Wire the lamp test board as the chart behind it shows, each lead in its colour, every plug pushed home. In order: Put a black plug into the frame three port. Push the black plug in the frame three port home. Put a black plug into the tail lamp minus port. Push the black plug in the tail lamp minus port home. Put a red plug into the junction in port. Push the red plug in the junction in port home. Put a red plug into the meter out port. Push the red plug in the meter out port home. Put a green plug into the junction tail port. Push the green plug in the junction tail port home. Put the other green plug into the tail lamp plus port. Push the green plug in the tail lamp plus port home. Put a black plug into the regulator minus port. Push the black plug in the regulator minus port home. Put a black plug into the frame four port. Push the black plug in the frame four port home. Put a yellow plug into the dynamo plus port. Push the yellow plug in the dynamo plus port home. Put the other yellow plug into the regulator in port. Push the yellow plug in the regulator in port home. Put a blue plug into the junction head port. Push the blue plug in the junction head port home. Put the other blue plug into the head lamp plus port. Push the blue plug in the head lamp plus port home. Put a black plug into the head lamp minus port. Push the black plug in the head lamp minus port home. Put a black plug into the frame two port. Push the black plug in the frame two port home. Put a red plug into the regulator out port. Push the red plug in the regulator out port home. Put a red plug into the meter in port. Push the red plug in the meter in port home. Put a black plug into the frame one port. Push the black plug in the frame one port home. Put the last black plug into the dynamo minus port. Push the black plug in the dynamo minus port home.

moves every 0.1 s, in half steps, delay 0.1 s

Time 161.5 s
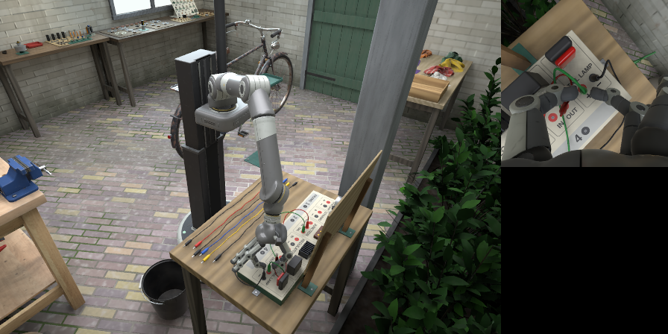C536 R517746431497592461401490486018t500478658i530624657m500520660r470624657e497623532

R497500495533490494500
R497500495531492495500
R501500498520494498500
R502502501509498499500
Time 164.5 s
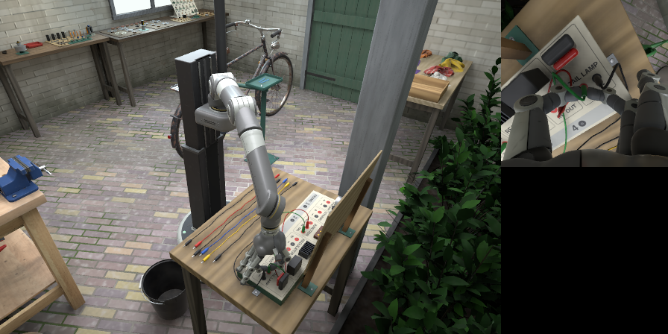C536 R517748430502599485403498478006t500484657i530600675m500513659r470604673e490639527

R499508502t500499500i500515491m500500499r500516488
R499498504t500494501i500521485m500507501r500519485
R497480516t500493501i500517487m500508501
R493458527t500494501m500508501
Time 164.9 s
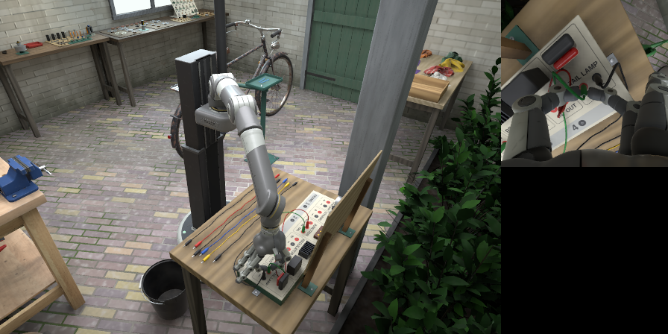C536 R517747431502599485402498478012t500481657i530617663m500516659r470615665e490637527

R494434525502502501500i500505496m500503501
R497424522504506499500i500502498r500507494
R508416534508510501500m500499500r500507494e498436518
R518416554515514501500m500500499
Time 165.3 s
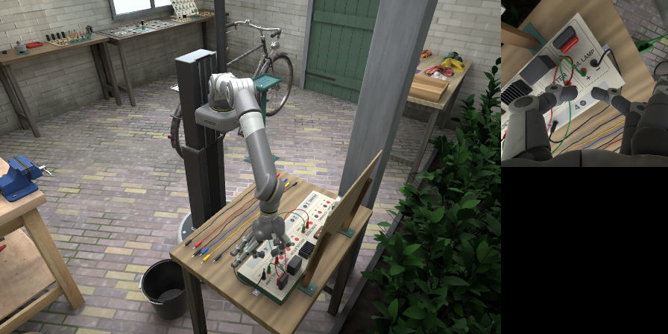C536 R516731438501599487402499482021t500476658i530624658m500521660r470620661e489618532

R527446585518518502500m500501500
R534486608521522500500m500501500r500504497
R537506619523522501500
R536508621523522501500t500501500r500502498
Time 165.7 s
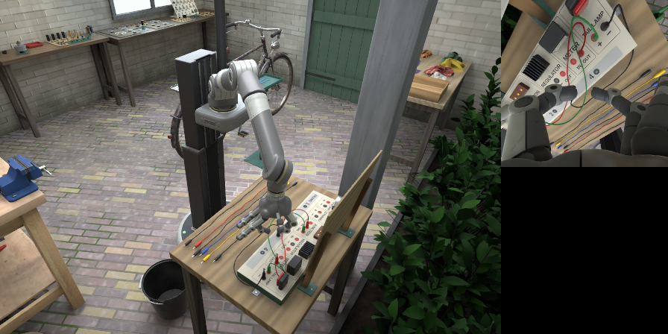C536 R522724456500600499400500496022t500476658i530624657m500521660r470623658e492608537

R536508621521522500500r500501499
R536508621521522500500e514466528
R536508621522522503500e513472525
R537510619522522503500
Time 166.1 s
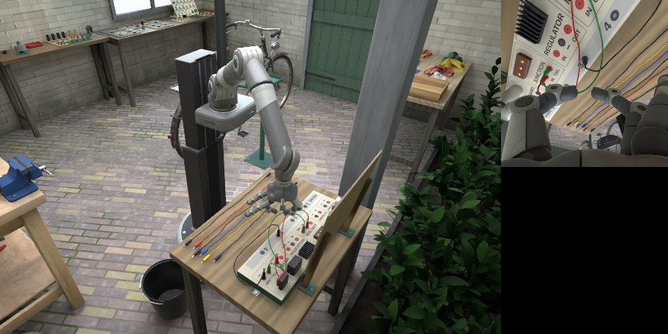C536 R531726487501599515401499515021t500477658i530624657m500521660r470625657e497597546

R539510620521522500500
R536508621521522500500
R535508621521522500500
R536510621521522500500e506484519
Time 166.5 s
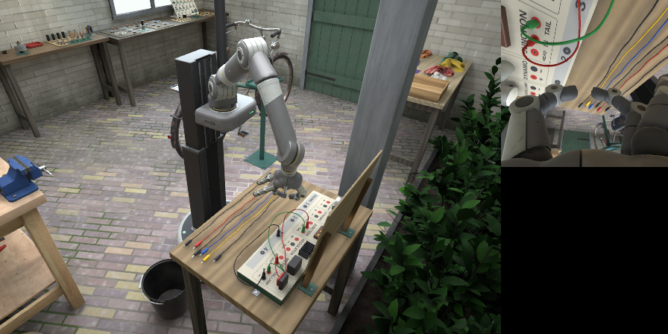C536 R539727513504596529405495531021t500477658i530624657m500521660r470625657e500591553

R536510621521522500500
R535508621521522500500
R535510621523522501500
R536514617521522499500
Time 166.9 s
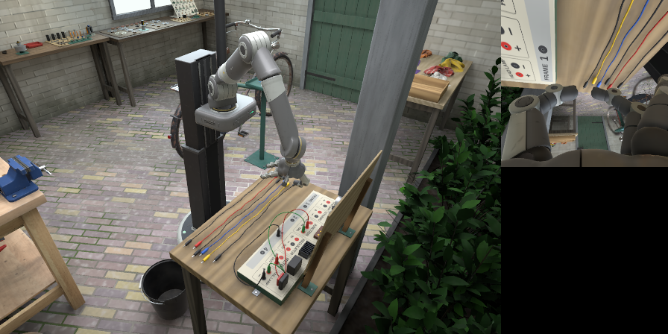C536 R545729537509591540411489544021t500477658i530624657m500521660r470625657e501588556

R532526603519520500500e508510496
R525540586517518499500
R517556564515516499500
R514566549513514500500
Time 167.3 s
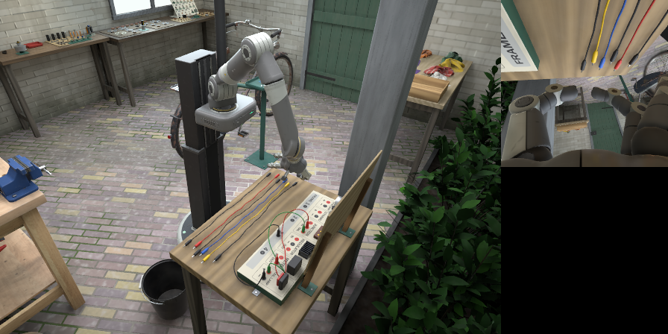C536 R552738560516584551419482556021t500477658i530624657m500521660r470625657e505592555

R511566537511510499500
R507558530509508499500
R503538516504506499500
R500516506
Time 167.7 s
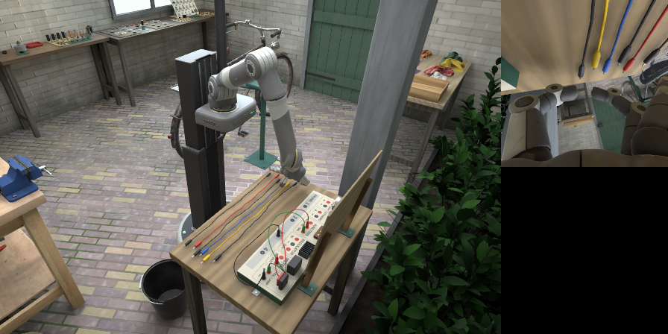C536 R554750566520581556423478560021t500477658i530624657m500521660r470625657e508603548

hold
R500500500
hold
R500500500
R499504502
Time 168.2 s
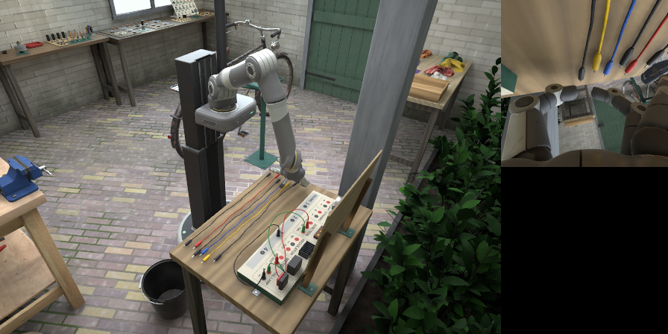C536 R554750567520581555423478560021t500477658i530624657m500521660r470625657e508603548

R499520502
R500536500
R501540498e504534480
R499534497e500530481
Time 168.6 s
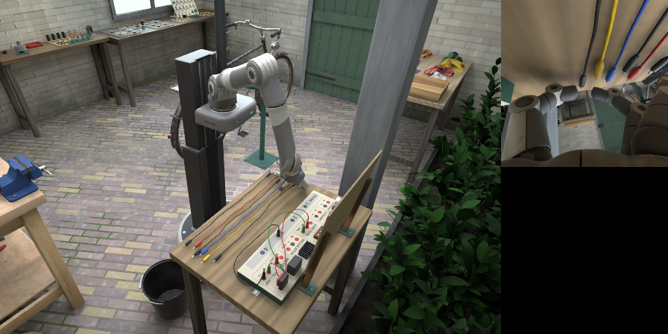C536 R554756567520581555423478560021t500477658i530624657m500521660r470625657e509606547

R497520501
hold
Rt500504501m500495500
hold
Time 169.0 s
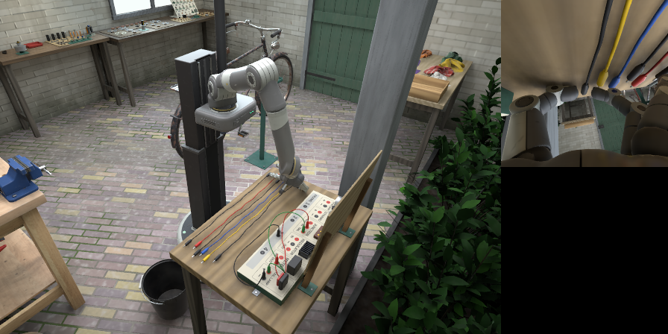C536 R554758567521581555423480560019t500478657i530624657m500521660r470625657e509610544

Rm500495500
Rt500503501m500495500
Rt500503500m500495500
Rt500503500m500495500
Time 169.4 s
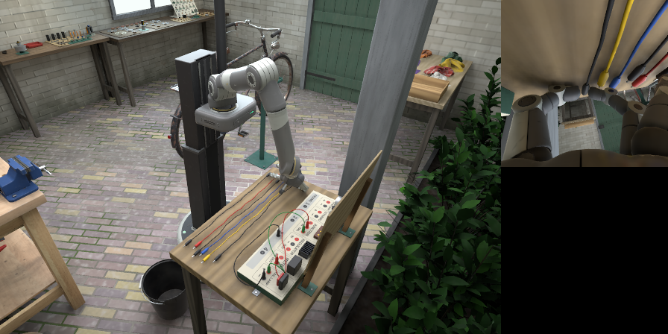C536 R554758566521581555423480560009t500482658i530624657m500514660r470625657e509610544

Rt500504500m500495500
Rm500498500
Rt500499501
Rt500502498i500498502m500494496r500497502
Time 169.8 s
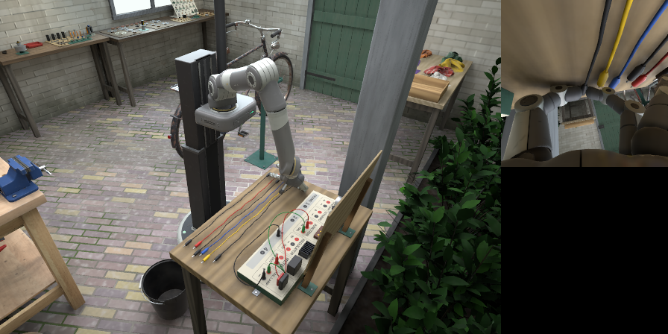C536 R554759567521581555423479560005t500484658i530624657m500512661r470625657e509610544

Rt500505497i500493506m500488493r500493506
Rt500508495m500484490r500493506
R498496499i500492506m500485491r500492506
R498486499t500509496i500492506m500484491r500492506
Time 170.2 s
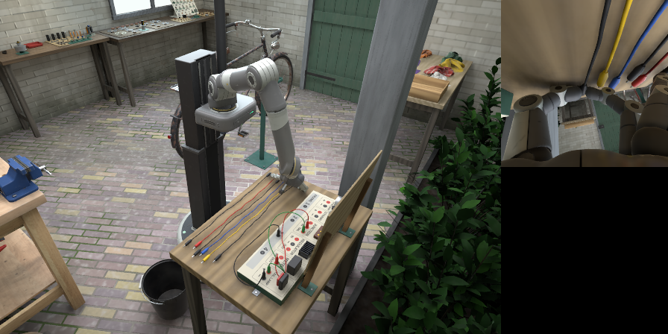C536 R554758567520581555423479560005t500483657i530617663m500511660r470618663e509610544

R494474494t500508496i500492506m500487493r500492506
R485466487t500505497i500492505m500491495r500492505
R481464479t500505497i500492505m500493496r500492505
R478464476i500492505r500492505
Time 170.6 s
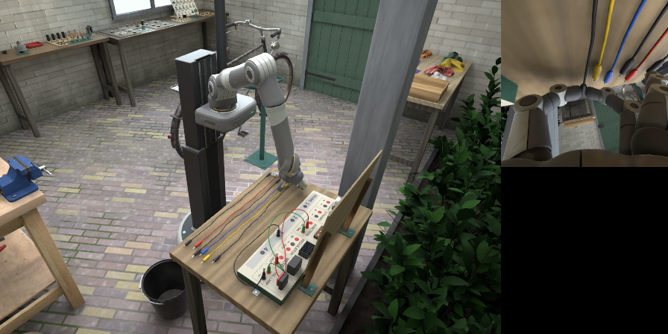C536 R551752564520581555423479560005t500483658i530607670m500511660r470608670e506604546

R483472482i500492505r500492505
R490484491i500493504r500492504
Ri500496502r500494503
Rr500496502
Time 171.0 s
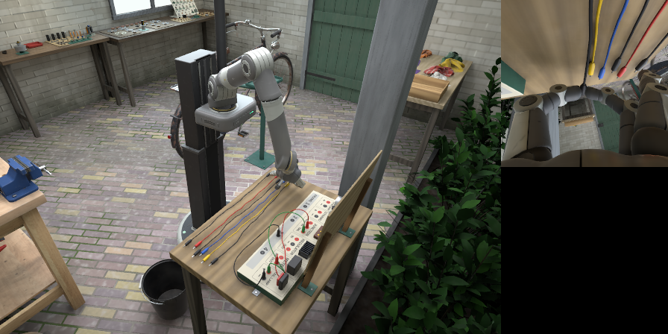C536 R549748561520581555423479560005t500483658i530600675m500511660r470598675e504601547

Ri500498500r500496502
Ri500498501m500493497
hold
R500482494493498502500i500497501
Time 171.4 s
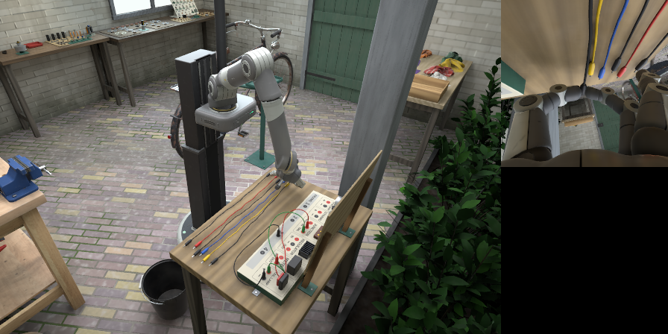C536 R549748561520581555423478560005t500483658i530598675m500511660r470595676e504601547

R501450484483494507500
R499426470470488514500m500493496
R500416456461484517500e515414602
R498426436457482517500t500506497m500491495
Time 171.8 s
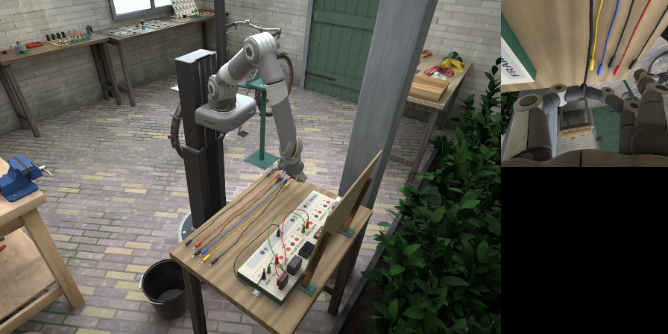C536 R549734555510592539420484558005t500483658i530595676m500511661r470595676e507585563

R496450415456482519500t500507496m500490494
R497472400456482519500t500508495m500488493
R497486392454482519500t500509495m500487492
R495490387454482519500t500510494m500485491
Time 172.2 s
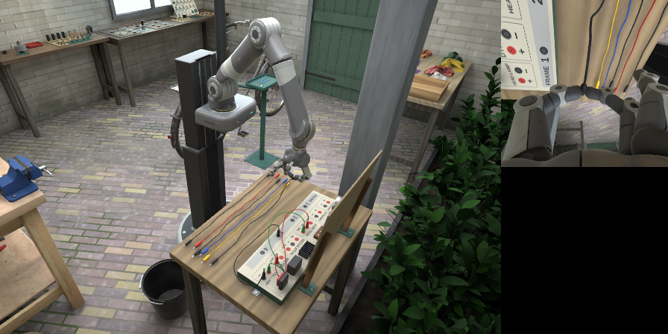C536 R547726533494600507414491550005t500483658i530595676m500511660r470595676e513580577

R493494386454482519500
R493496386452482518500t500511494m500484491
R495496387452482518500e565536538
R495496387452482518500e577550542
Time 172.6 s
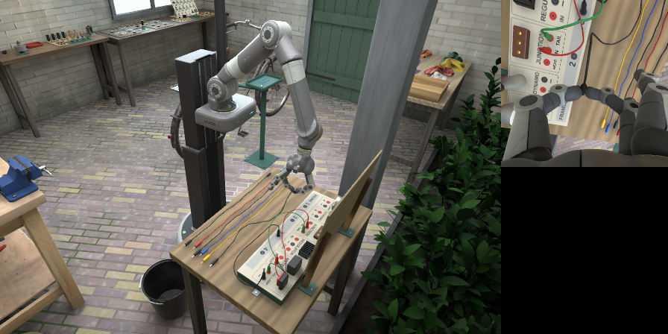C536 R545725511484596477409495542004t500483658i530595676m500511661r470595676e522584583

R493498386452482518500e597574559
R492498388454482519500e603596565
R495494391454482519500e595608558
R494498401457484517500
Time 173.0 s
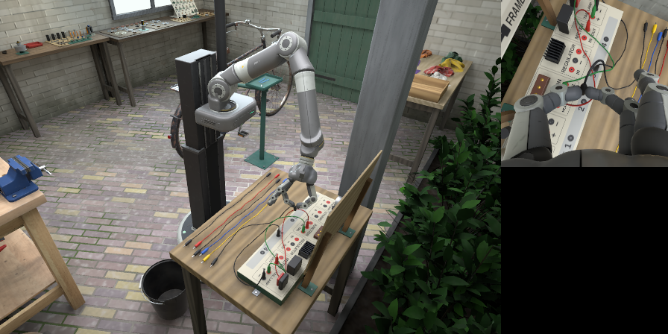C536 R544724486477580445405494531004t500484658i530595676m500511661r470595676e540598592

R493508424462486513500
R496516442467486512500
R497528451472488510500
R498548461479492508500
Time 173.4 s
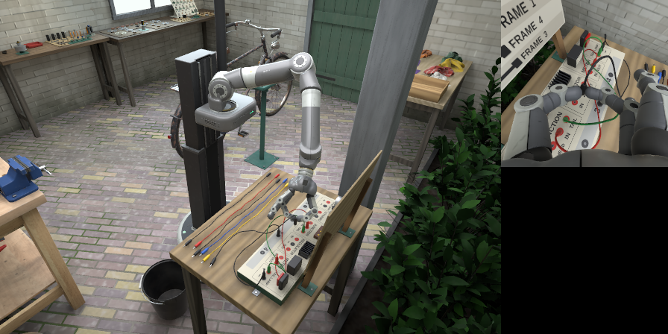C536 R543727468477560423403492523004t500484658i530595676m500511661r470595677e557629602

R498562474486494506500
R497566489491496503500
R499554497493498502500
R498532499t500510495
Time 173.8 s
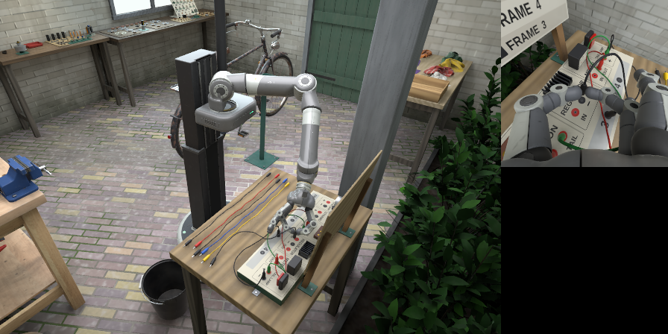C536 R542739465477553419403491521004t500484658i530595676m500511661r470595676e560650605

R500512500t500510494
R500504500t500511494m500483490
hold
hold
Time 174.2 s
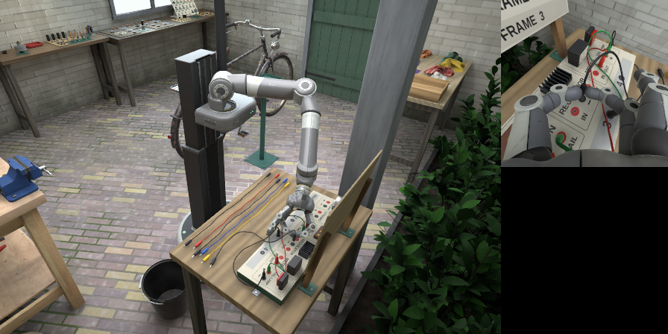C536 R542741465477553418403490521004t500483659i530595676m500511661r470596676e560652605

R497510501t500513493m500480488r500499500
R497516503499498497500t500515491m500477485
R499516504t500515490m500476484
R499510502498500499500t500516490
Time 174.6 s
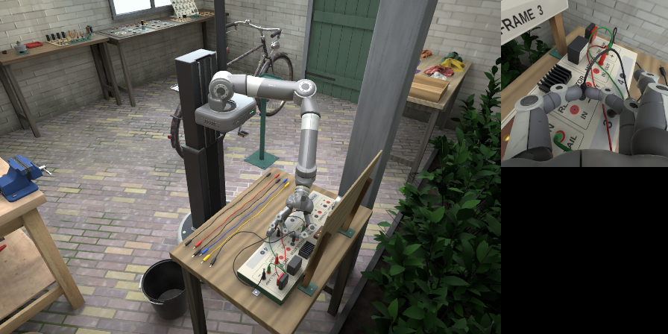C536 R542743465478553418402491520004t500484659i530595676m500511661r470596676e560654606

R500508500
R499510497
R498508499
R498506499
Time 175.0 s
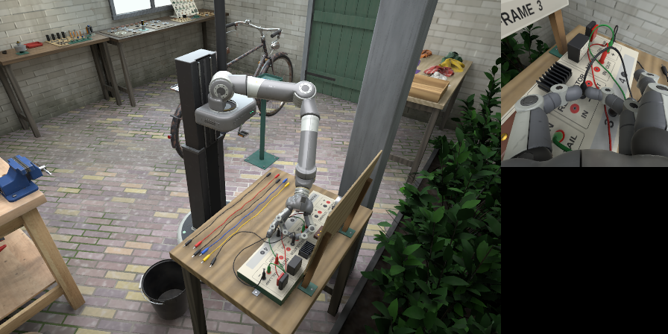C536 R542744465478553418402491520004t500484659i530595676m500511661r470596675e560656606

hold
R498506499
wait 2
R498506499500500500500
R498504499501500503500
R496504501501500504500
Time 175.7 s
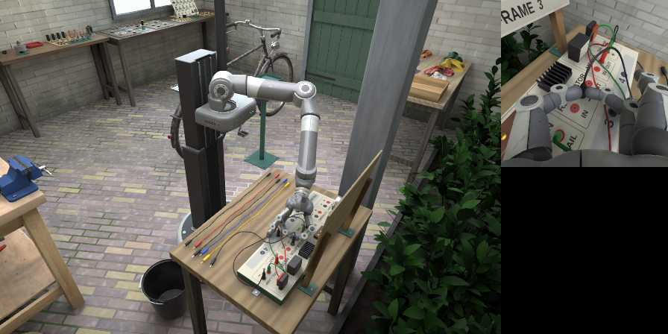C536 R542745465478553418403489519004t500484659i530595676m500511661r470596675e560656606

R496506501501502504500
R495506503e500518506
R496508501e500518506
R496510501499500502500
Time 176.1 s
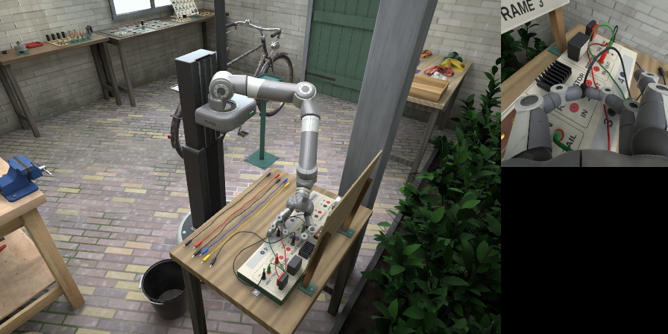C536 R542745466476552418403487520004t500484659i530595676m500511662r470596676e560658607

R496512499
R496512499
R496512499
hold
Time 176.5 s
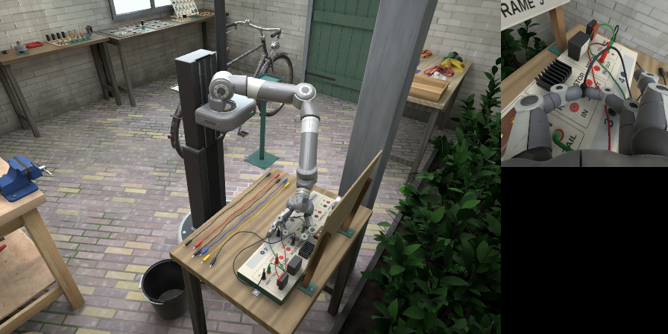C536 R542745466476552418403486519004t500484659i530595676m500511662r470596675e560659607

R496510501
hold
hold
Rt500514491i500503499m500478485r500502500e499512502
R496508499498500499500t500507495i500514493m500489492r500512494
